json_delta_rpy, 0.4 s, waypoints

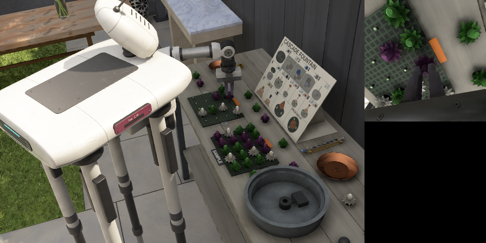R 718 63 888, 0 0 -100, 69 -72 0, 12. Base. Camera -524 -981 1959, 53 60 -60, 69 -72 -10

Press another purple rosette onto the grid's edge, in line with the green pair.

{"arm": {"position": {"x": 1.0, "y": 1.2, "z": -20.5}, "grip": 0.00}, "base": {"forward": 0.1, "left": 0.2, "turn_left": 0.0}}
